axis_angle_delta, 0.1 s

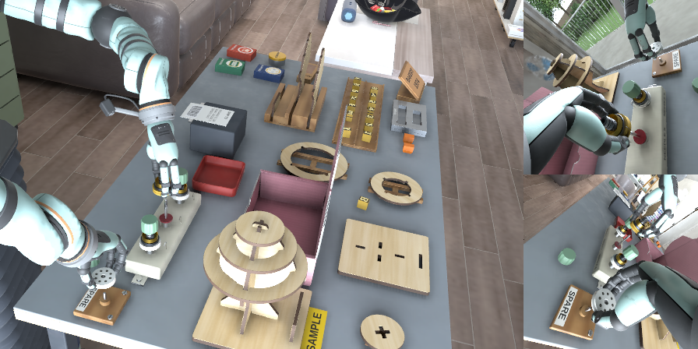R 425 -268 73, 0 0 -100, 54 84 0, 31, tips 13 17 104, 20 61 106, 5 62 105. L 498 -85 124, 0 0 -100, -51 86 0, 31, tips 12 -18 105, 20 -61 106, 5 -61 105. Camera 604 -873 732, 7 81 -58, 99 -2 10

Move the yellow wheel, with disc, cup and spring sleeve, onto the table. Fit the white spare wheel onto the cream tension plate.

right position: 0.5 1.0 4.0; rotation: -0.52 0.85 0.11 0.1; gripper: 1.6; thumb: 0.1 1.3 -0.3; index: -0.1 -0.7 -0.1; middle: 0.0 -0.6 -0.2
left position: -3.0 1.8 1.1; rotation: 0.22 0.97 0.01 0.1; gripper: 1.7; thumb: 0.1 -1.5 -0.3; index: -0.1 0.8 -0.1; middle: 0.0 0.6 -0.2
